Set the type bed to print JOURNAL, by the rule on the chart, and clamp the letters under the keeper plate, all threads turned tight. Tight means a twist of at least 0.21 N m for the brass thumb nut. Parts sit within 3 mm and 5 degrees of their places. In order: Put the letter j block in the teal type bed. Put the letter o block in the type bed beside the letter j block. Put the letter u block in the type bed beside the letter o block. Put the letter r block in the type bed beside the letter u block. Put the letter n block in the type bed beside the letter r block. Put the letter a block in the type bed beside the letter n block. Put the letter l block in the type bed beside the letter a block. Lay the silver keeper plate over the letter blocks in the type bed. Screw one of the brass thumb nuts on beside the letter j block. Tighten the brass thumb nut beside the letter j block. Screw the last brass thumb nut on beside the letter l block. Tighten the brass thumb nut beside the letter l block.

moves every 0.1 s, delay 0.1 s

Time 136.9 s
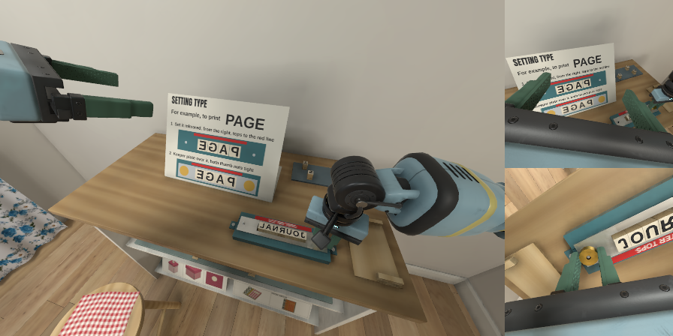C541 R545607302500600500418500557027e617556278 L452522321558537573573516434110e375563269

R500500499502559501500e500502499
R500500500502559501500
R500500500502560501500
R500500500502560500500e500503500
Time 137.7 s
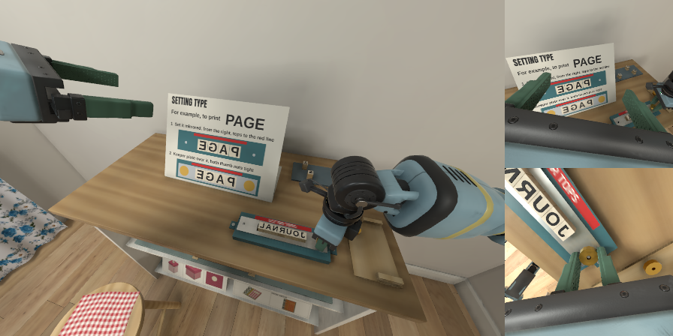C541 R545607302500600499578501563027e617560278 L452522321558537573573516434110e375563269

R500500501502558500500
R500500501502555500500
R500500501502551500500
R500500501502545500500e500501500
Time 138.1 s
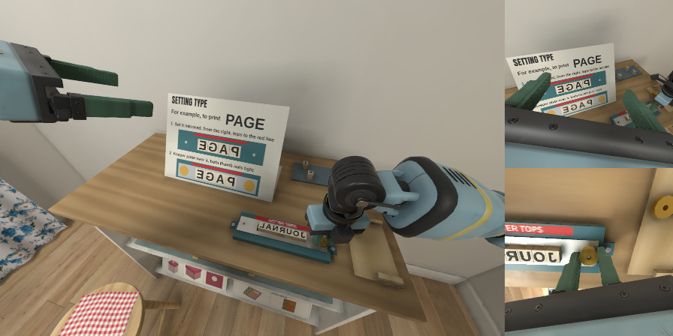C541 R545607302500600500600500493027e616561278 L452522321558536573573516434110e375563270

R500500501502540500500
R500500501501533500500
R501500501501527500500
R501500501501522500500
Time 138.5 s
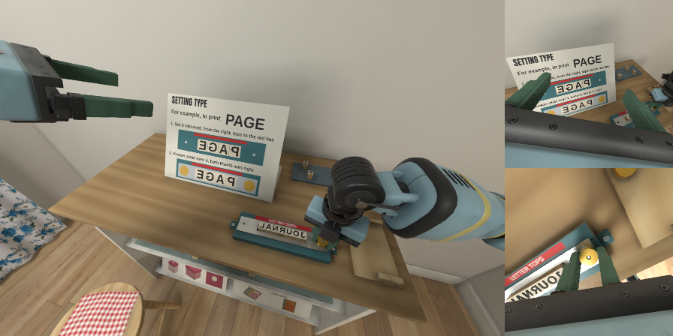C541 R544607302500600500579500439027e616562278 L452522321558536573573516434110e375563270

R501500501501516500500
R500500500500509500500
R500500500
hold
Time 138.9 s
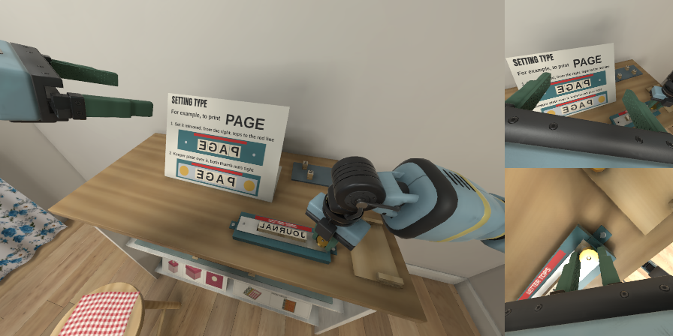C541 R545607302500600500563500422027e616563278 L453522321558536573573516434110e375563269

hold
R500500500500501500510
R500500500500501500508
hold
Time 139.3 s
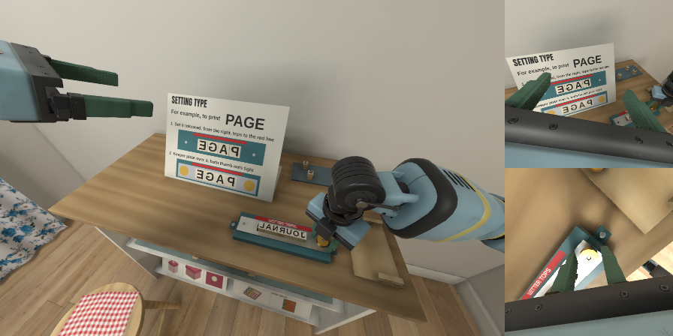C541 R545607302500600500562500422037e616563278 L453522321558536573573516434110e375563269

hold
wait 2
R500494500
R501488500500498500500
R503481501500492500500
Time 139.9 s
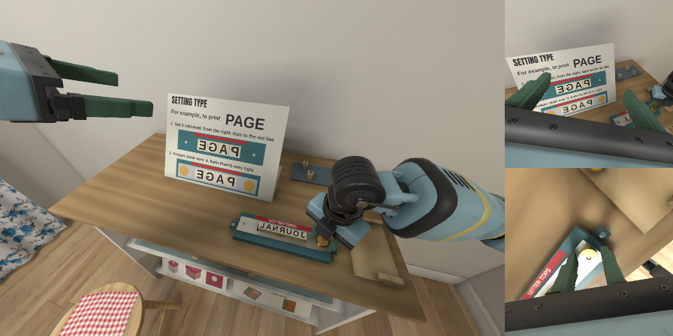C541 R545606302500600500562500421035e616562278 L452522321558537573573516434110e375563269

R507477503500485500500
R513482505499474499500
R517489506499466499500
R518494507499463500500e512491490
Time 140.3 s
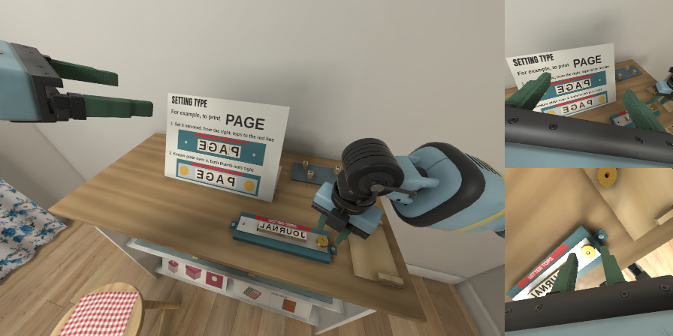C541 R549597304501600500582500443035e619557276 L452522321558536573573516434110e375563270

R519496507499462500500
R519497507499461499500
R518499507499461499500
R518500507499461500500
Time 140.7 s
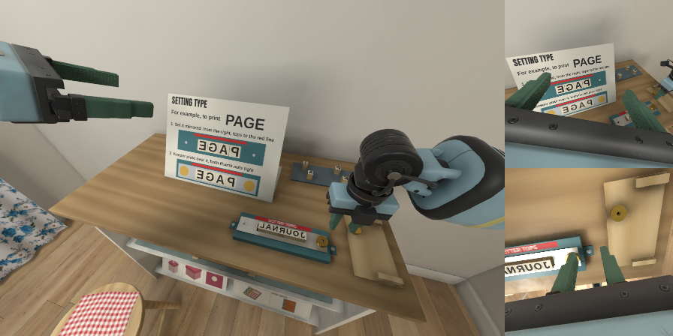C541 R556596306500600500599500490035e623555273 L452522322558536573573516434110e375563269

R519501507499461500500
R519501507499461500500
R518502507499461499500
R518504507499461499500
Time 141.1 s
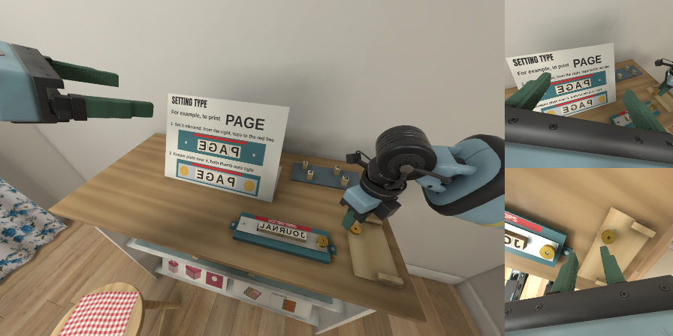C541 R564596310500600500589500546035e627555269 L452522321558536573573516434110e375563269

R517507507499463500500
R514513506499470500500
R510519503500478500500
R505519501500489500500e503503495
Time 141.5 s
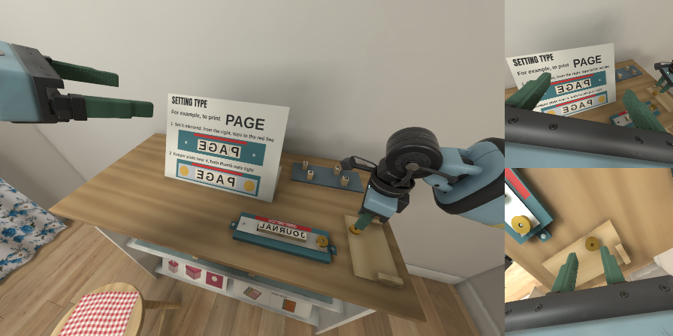C541 R571601313500600500550500586035e630556264 L452522321558536573573516434110e375563269

R502514501500497500500
R500507501
R500503500500500500500
hold
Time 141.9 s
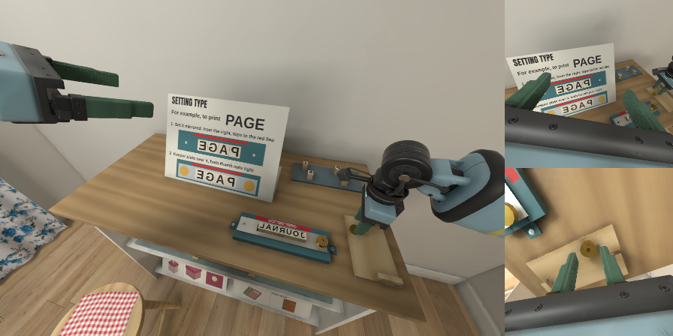C541 R573606313500600500545500589035e630557264 L453522322558536573573516434110e375564269

hold
R499502500
R499505500
R500510500
R500512500
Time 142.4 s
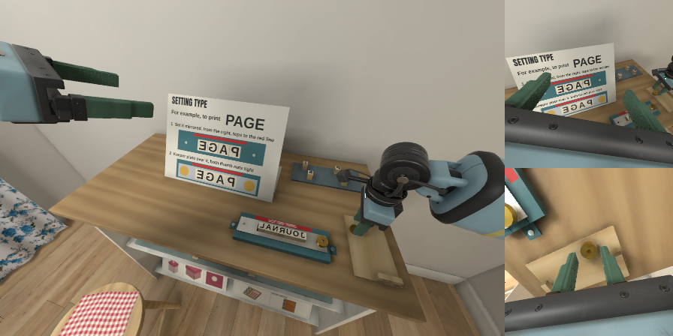C541 R572607313500600500545500589035e630558263 L453522322558536573573516434110e375563269

R500511500
R500508500
hold
hold
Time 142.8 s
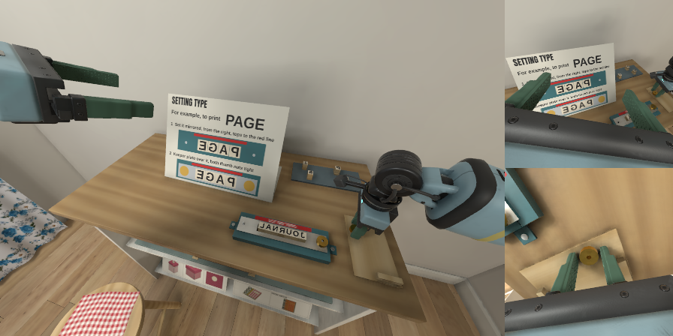C541 R572611313500600500545500589035e630559263 L452522322558537573573516434110e375564269

R500500500500500500488
hold
hold
hold
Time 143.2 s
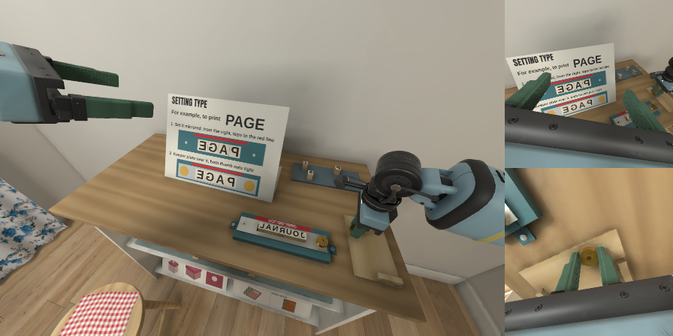C541 R572612313500600500545500589027e630559263 L452522322558536573573516434110e375563269

hold
R500500500500500500496
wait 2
R500494500
R499487500
R498475500500498500500
R494466500500493500500
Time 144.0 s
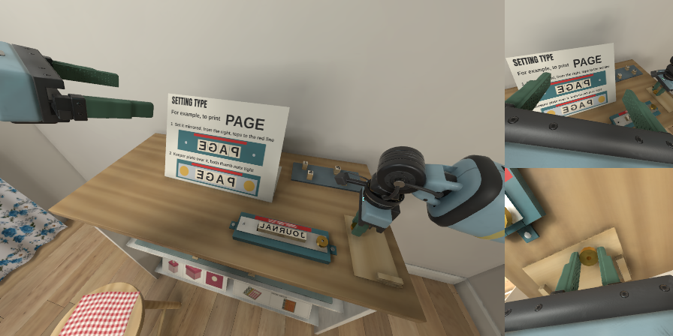C541 R572606313500600500544500590027e630557264 L452522322558537573573516434110e375563269

R484469501500481500500
R473478501499469500500
R467488502499463499500e481494524
R466495502499461499500
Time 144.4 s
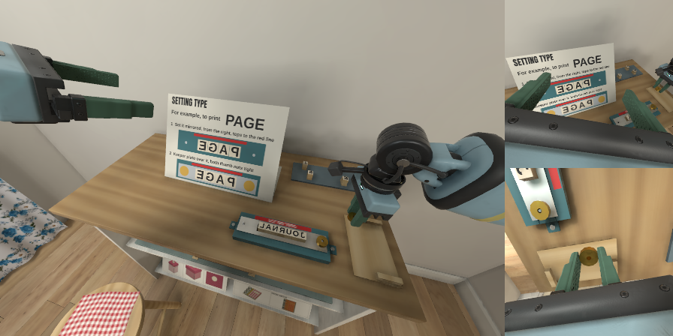C541 R564596313500600500512500599027e627555269 L453522322558537573573516434110e375563269

R466498502499461500500
R466499502499461500500
R466500502500462500500
R466501502500462500500
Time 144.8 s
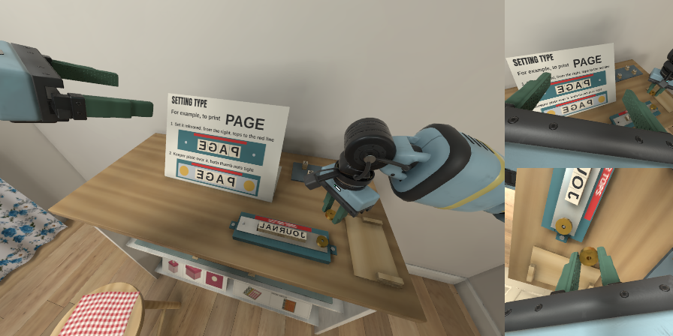C541 R549595314500600500455500589027e617554279 L452522321558537573573516434110e375563269

R466500502499461500500
R466500501499461500500
R466500501500461500500
R467500502500461499500
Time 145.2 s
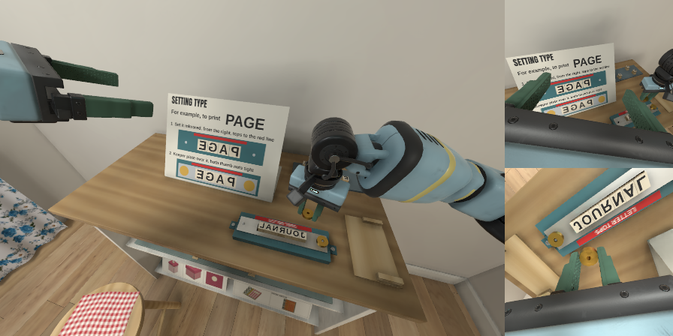C541 R532595314500600500410500543027e602554288 L453522321558537573574516434110e375563269

R467500502499461499500
R466500502499461500500
R466500502500461500500
R466500501500461499500
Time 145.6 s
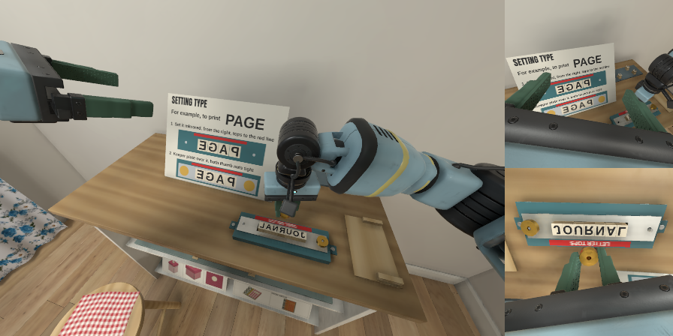C541 R519595315500600500400500494027e593554293 L453522321558537573574516434110e375563269

R466500501499461499500
R466500502499462500500
R466501502499462500500
R468502502500462499500
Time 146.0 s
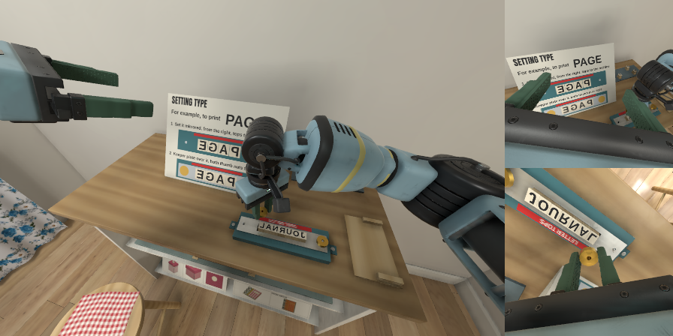C541 R504595316500600500420500440027e579552297 L453522321558537573574516434110e375563269

R472505501500467499500
R477508501500473500500
R485510501500482500500
R492509501500491500500
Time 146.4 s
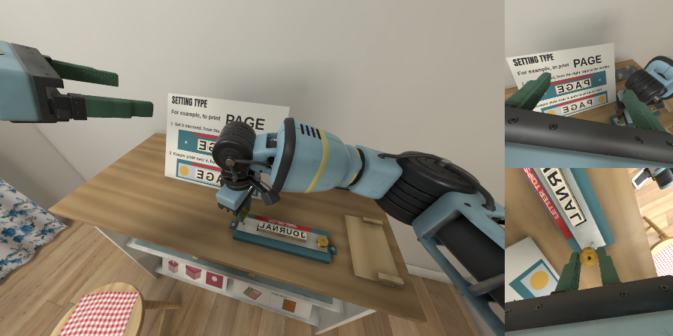C541 R493598316500600500455501411027e567552298 L453522321558537573574516434110e375563269

R497506500500496500500
hold
hold
hold
R500500500
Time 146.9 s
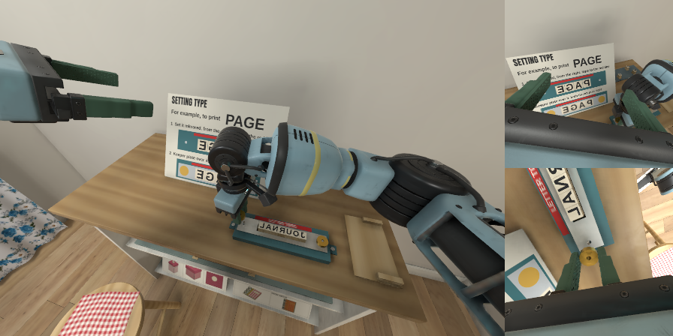C541 R492600316500600501460501408027e565553298 L452522321558536573573516434110e375563269

hold
R502502499
R503503498
R504504498
R504504498499500500500
R503504498
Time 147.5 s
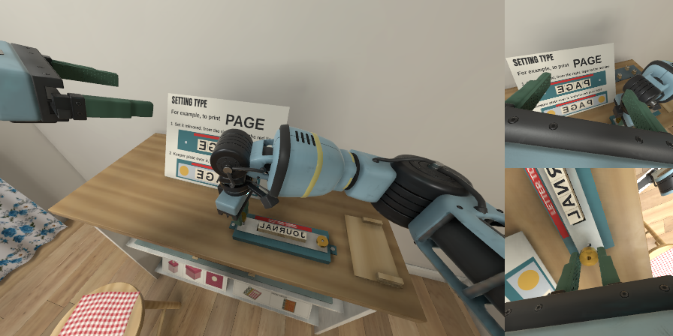C541 R493601316500600501460501408027e567554298 L452522321558536573573516434110e375563269

R502505498
R501505499
R500505500
R500505500
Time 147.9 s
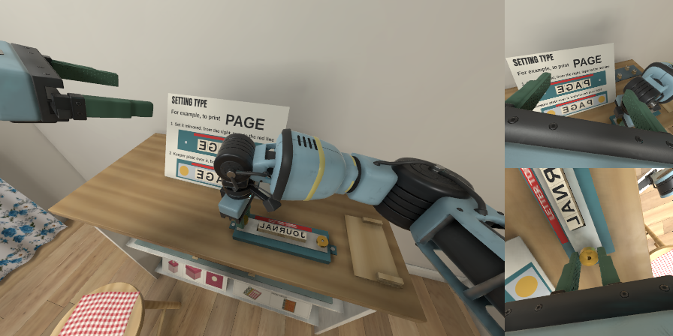C541 R494604315500600500460500408027e568555298 L452522321558536573573516434110e375563269

R500506500
R500505500
R500504500
R500500500
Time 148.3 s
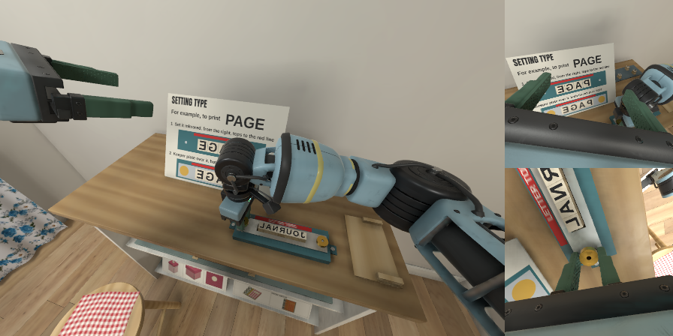C541 R494606315500600500460500408027e568556298 L452522321558537573573516434110e375563269

hold
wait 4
R499500500501502500500
R499500500501512501500
R499500500501525501500
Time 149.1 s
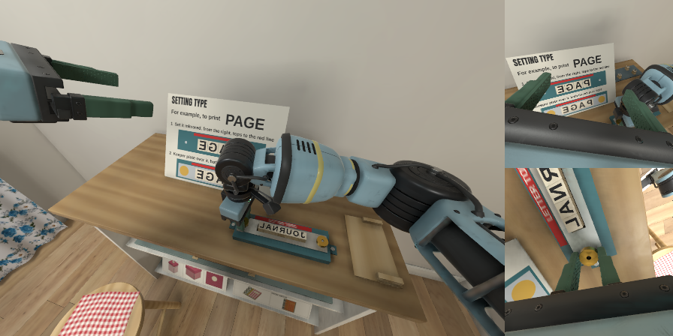C541 R494606315500600500457500410027e568556298 L452522321558537573573516434110e375563269

R499500500502541501500
R499500500502553502500
R499500500502558502500
R499500500501559501500
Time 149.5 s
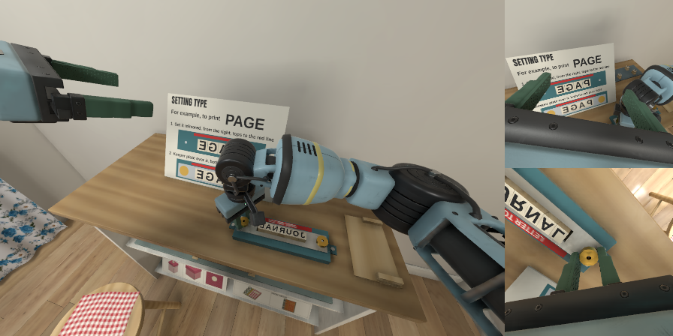C541 R494606315500600500411500454027e568558298 L452522321558537573573516434110e375563269

R499500500501559502500
R499500500502559502500
R499500500502559502500
R498500500501560502500
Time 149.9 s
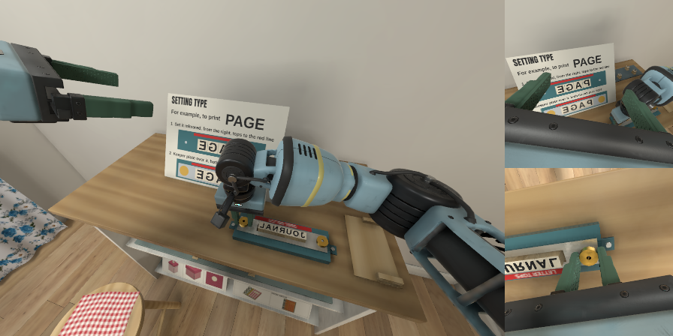C541 R494606315500600500404500529027e567561297 L452522321558537573573516434110e375563269

R498500500501560502500
R498500500502559502500
R498499500502559502500
R498499500502559502500
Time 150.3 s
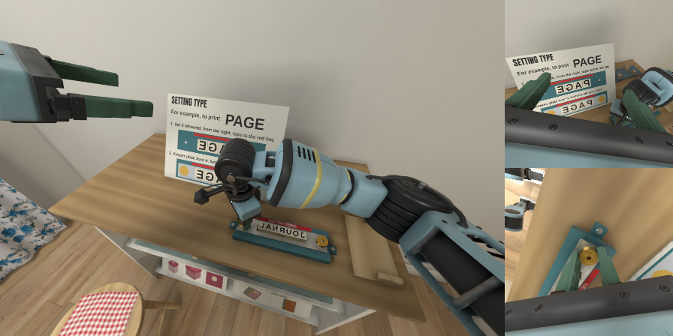C541 R494606315501600500472501596027e566565296 L452522321558537573573516434110e375563269

R498499500502559502500
R498499500503559502500e497514496
R498499500503559502500
R498499500502560502500
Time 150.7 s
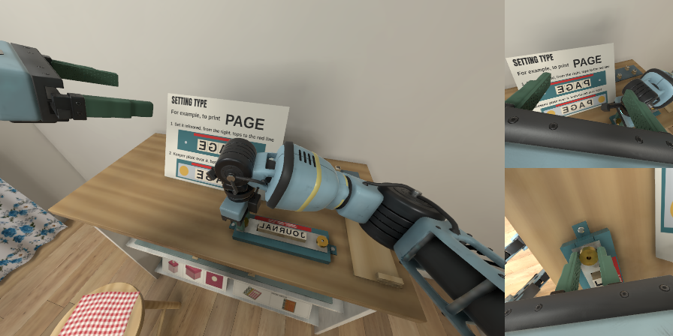C541 R494606315500600500557500582027e565570295 L452522321558537573573516434110e375563269

R497499500502560502500
R497499500502559502500
R497498500502559502500
R497498500501559502500
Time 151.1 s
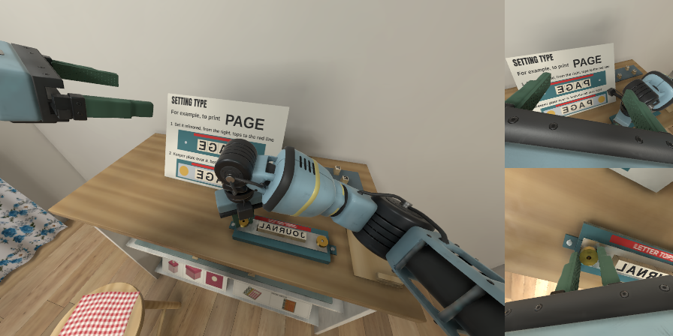C541 R494607315500600500598500519027e563574294 L452522321558537573573516434110e375563269

R497498500501559503500
R497498500502559503500
R497498500502559502500
R497498500501557502500e498502499
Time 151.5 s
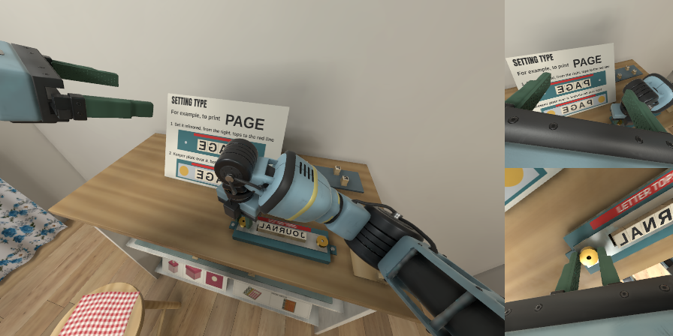C541 R494607315500600500577500436027e561580291 L452522321558537573573516434110e375563269

R497499500501547502500e504491504
R497499500501534502500e508485507
R497499500501518502500
R497499500501506501500
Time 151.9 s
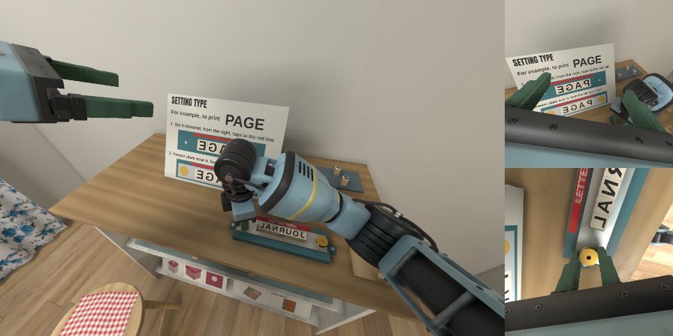C541 R494607315501600499518499402027e562577292 L452522321558537573573516434110e375563269

hold
hold
R500500500500500500500
hold
hold
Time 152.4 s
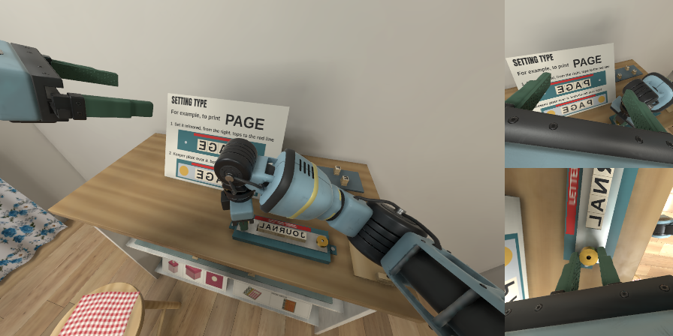C541 R494607315501600499512499401027e562577293 L452522321558537573573516434110e375563269

R499500500
R499500500500499500510
R498500500501489501508e506489504
R498500500500477500500e512474509
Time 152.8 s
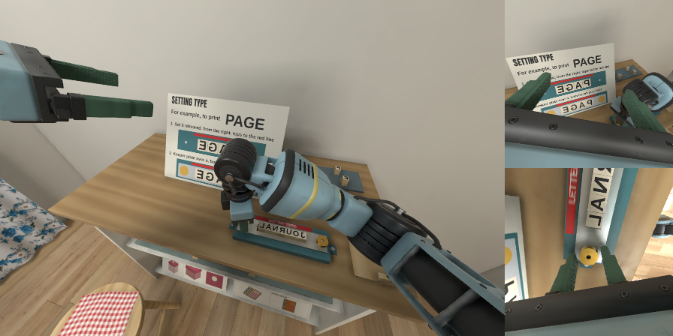C541 R494607315500600500514500401037e562577293 L452522321558537573573516434110e375563269

R500500500499462499500e515457513
R502501500499450499500e513460510
R502500500499444499500
R501500500498442499500
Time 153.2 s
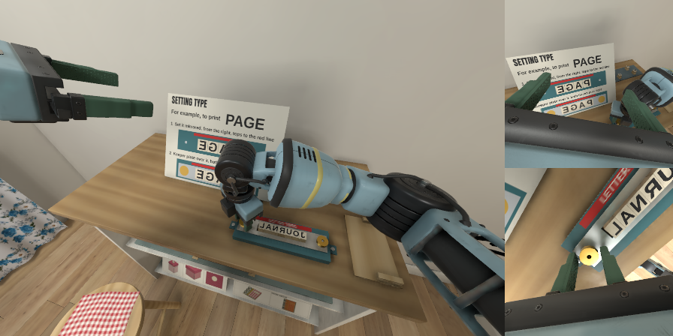C541 R494607315500600501576501435035e568561297 L453522322558536573573516434110e375563269

R500500500498441499500
R500500501499441499500
R500500500499442499500
R500500500499442499500
